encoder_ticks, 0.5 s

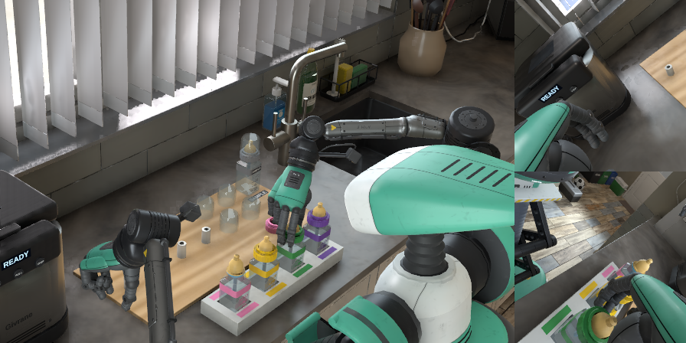R joints 130 57 -116 106 -39 72 109, 421 -149 118, 1 -1 -100, -31 95 -1, 52, tips 15 13 124, 23 80 125, 6 80 125, -10 41 63, -21 38 57. L joints 141 88 -101 122 88 -87 35, 428 335 223, -1 0 -100, -100 -1 1, 34, tips 15 -22 124, 23 -71 125, 6 -71 125, -10 -40 66, -22 -39 59. Torso joints 233. Base. Camera -411 1057 1131, 53 -68 -51, -76 -64 7
3526,2695,724,3249,1599,2865,3294,52,15,13,124,23,80,125,6,80,125,-10,41,63,-21,38,57,3657,3046,903,3441,3048,1058,2451,34,15,-22,124,23,-71,125,6,-71,125,-10,-40,66,-22,-39,59,233,0,0,2048

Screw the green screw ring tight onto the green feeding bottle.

3421,2473,807,3058,1589,3240,2742,52,15,13,124,23,80,125,6,80,125,-10,41,65,-21,38,59,3656,3047,901,3442,3047,1060,2451,34,15,-22,124,23,-71,125,6,-71,125,-10,-40,66,-21,-39,59,234,0,0,2048
